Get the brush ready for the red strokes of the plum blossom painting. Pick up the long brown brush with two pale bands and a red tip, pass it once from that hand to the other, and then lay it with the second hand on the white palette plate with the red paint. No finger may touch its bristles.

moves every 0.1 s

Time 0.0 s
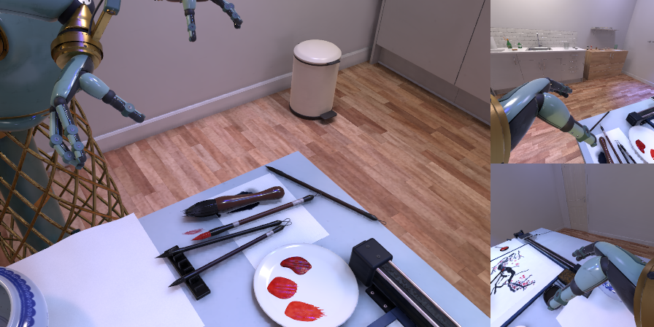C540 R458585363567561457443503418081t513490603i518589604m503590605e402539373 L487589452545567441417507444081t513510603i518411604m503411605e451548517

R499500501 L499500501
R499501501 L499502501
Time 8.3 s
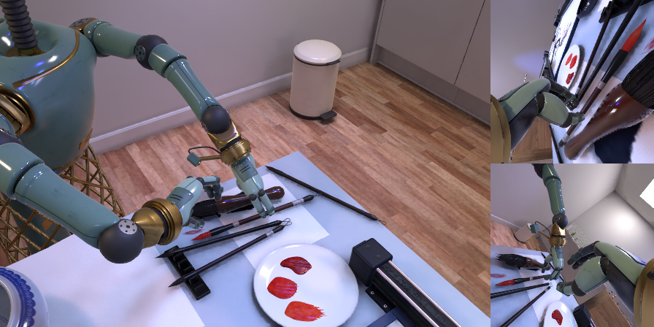C540 R485634379536584540539447576038t513514604i518564606m503564605e416595366 L510665408534594504456512589015t513474605i518447605m503446605e451609467

L497509503
L497506503
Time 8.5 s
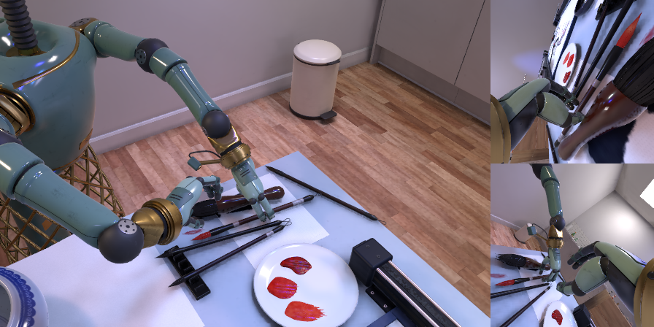C540 R485634379536584540539447576038t513514604i518564606m503564605e416595366 L510668408534594504456512589015t513474605i518447605m503446605e451610466

L497503502
hold
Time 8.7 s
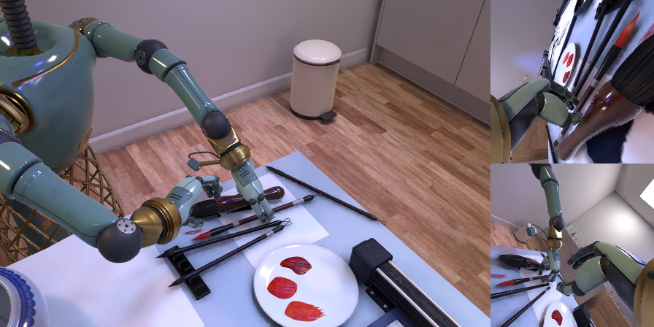C540 R485634379536584540539447576038t513514604i518564606m503564605e416595366 L510668408535594504456512589015t512474604i518447605m503446605e451611466

hold
Lt501497500i500504500m500505500
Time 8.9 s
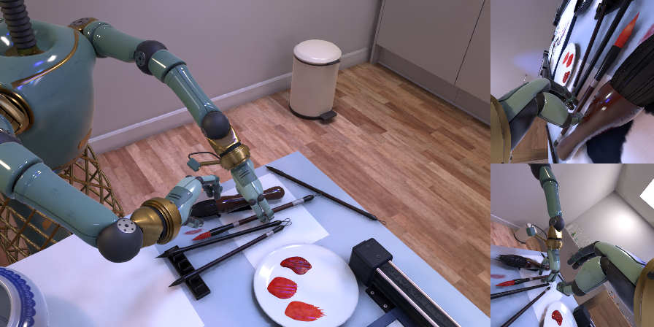C540 R485634379536584540539447576038t513514604i518564606m503564605e417595366 L510668408535594504456512589015t512474604i518447605m503446605e451612466

Lt501496500i500505500
Li500505500m500506500
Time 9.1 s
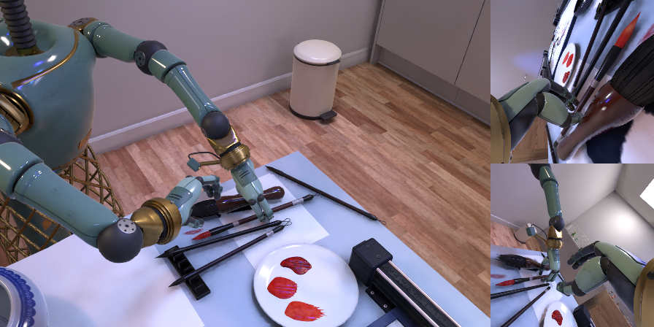C540 R485634379536584540539447576038t513514604i518564606m503564605e417595366 L510668408535594504456512589011t512473604i518449605m503449606e451612466

Lt501499500i500504500m500506500
Lt501495499i500503499m500502499
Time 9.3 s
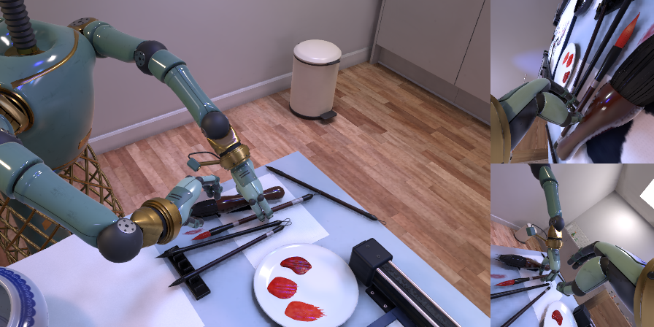C540 R485634379536584540539447576038t513514604i518564606m503564605e417595366 L510668408535594504456512589010t512473605i518451606m503451606e451612466

L498502503t502490498i500506498m500504498
Lt502489497i499506497
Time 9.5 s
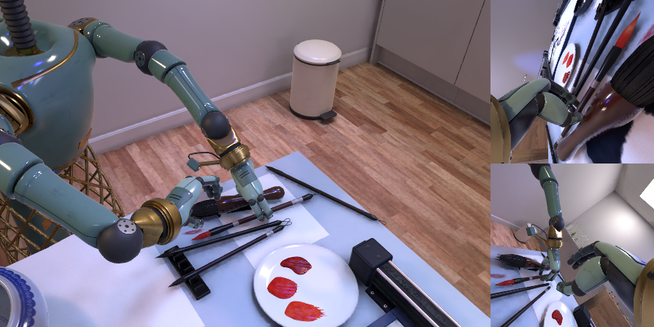C540 R485634379536584540539447576038t513514604i518564606m503564605e417595366 L510668408535594504456512589009t511473605i518452605m503451606e451611466

Li499506498
hold
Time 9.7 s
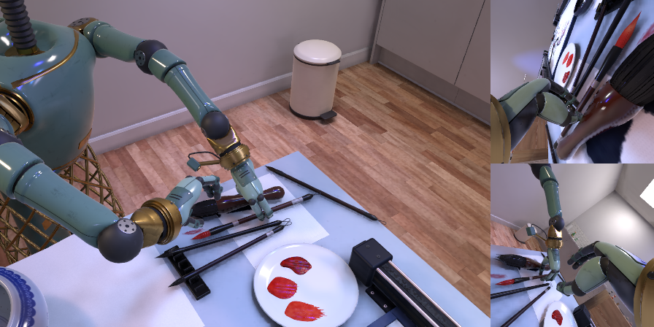C540 R485634379536584540539447576038t513514604i518564606m503564605e417595366 L510668408535594504456512589008t512472605i517452605m503452606e451611466

hold
R498500502 L498495501
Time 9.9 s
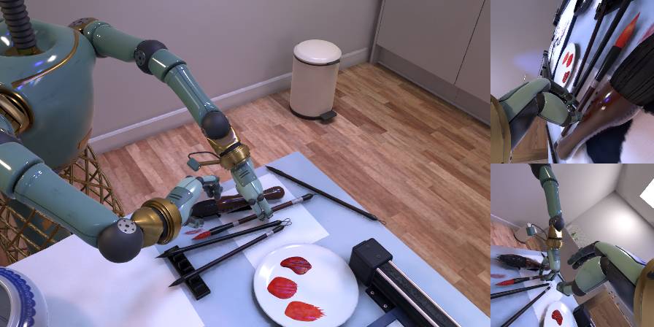C540 R485634379536584540539447576038t513514604i518564606m503564605e417595366 L510668408535594504456512589008t512472605i517451605m503452606e451611466

L498488500
R497500502 L496479500t501491498
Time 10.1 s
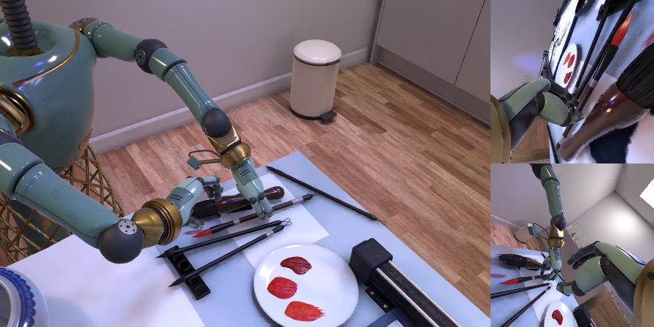C540 R485634379536584540539447576038t513514604i518564606m503564605e416595366 L510666407534594505456512589008t512472605i517451606m503452605e451610466

L492473500499501500500t501493498i500505498
L487472499498506499500m500502499
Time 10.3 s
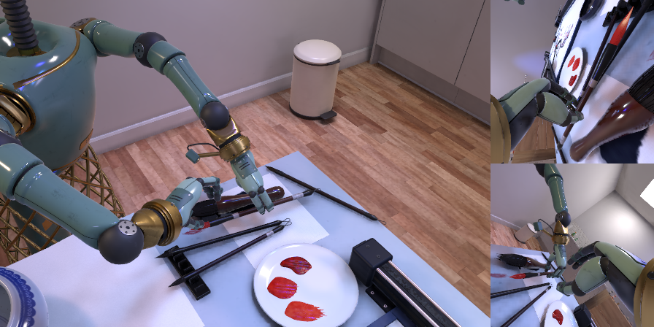C540 R485634379536584540539447576038t513514604i518564606m503564605e416594366 L509660407534594504456512589008t512472605i517451606m503452605e450605467

L483474497496513498500
L482479495495519498500t501492498
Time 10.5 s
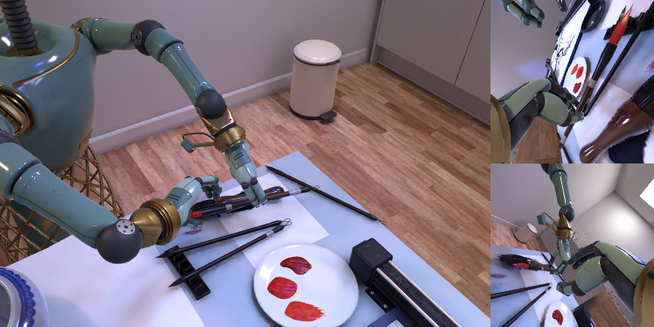C540 R485634379536584540539447576038t513514604i518564606m503564605e416594366 L506654405536593498465515592008t512473605i518451605m503452605e451600470

L481484494494522498500t501491498
L480487493493522498500t502490497i500506498m500503499
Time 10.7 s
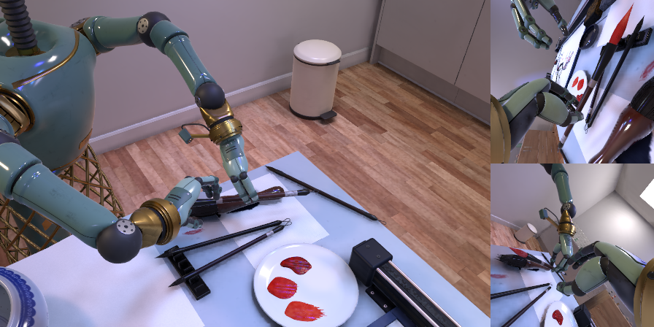C540 R485634379536584540539447576038t513514604i518564606m503564605e416595366 L502650403536592488481520596008t512472605i518451605m503452605e453599475

L479490492493522498500
L478493492493523498500
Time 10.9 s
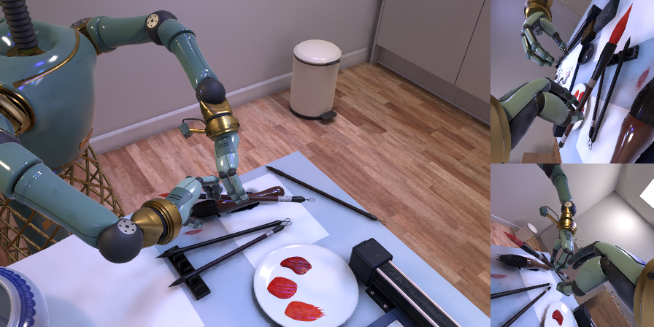C540 R485634379536584540539447576038t513514604i518564606m503564605e416595366 L498648400535591478498525597007t512472605i518451605m503453605e456601479

L478495492494523498500
L478496492494523498500i499507498
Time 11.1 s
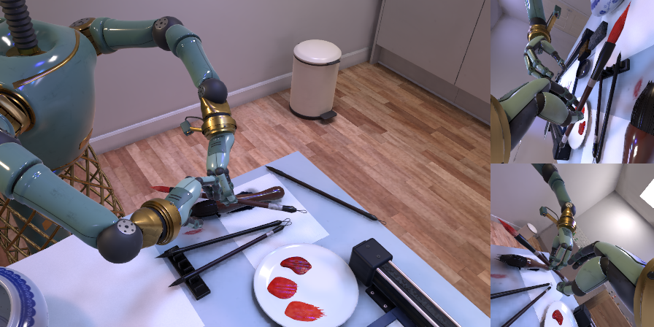C540 R485634379536584540539447576038t513514604i518564606m503564605e416595366 L493647397532589468515529594007t512472605i518451605m503453605e458606481

R499500503 L478498492493522499500
R504503505 L482500494494517499500
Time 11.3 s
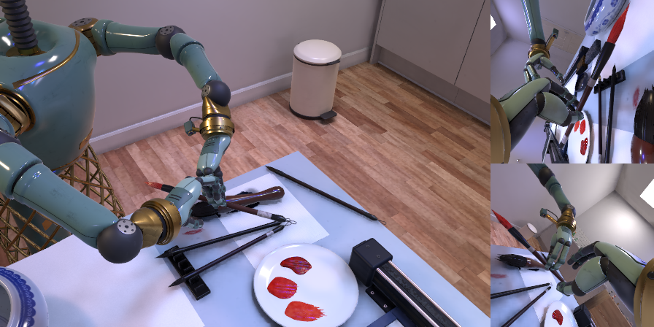C540 R485634379536584540539447576038t513514604i518564606m503564605e416595366 L489646395527587458531533589007t512472604i518451606m503453605e459611481

R510507508 L487500496496512499500
R514513513 L492500499498507499500t501493498i500505498m501502499
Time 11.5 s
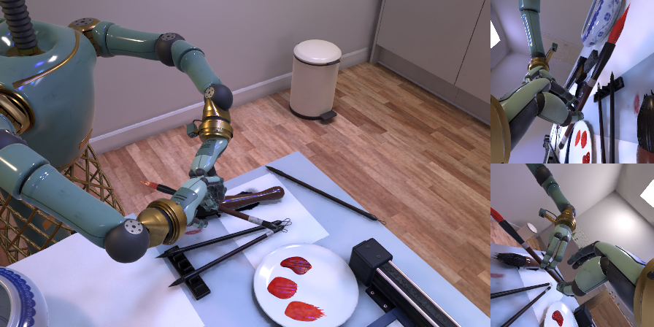C540 R488636380536584540539447576038t513514604i518564606m503564605e418596367 L486646393523585453540536584007t512472605i518451606m503453605e459614479

R515517517
R509516516
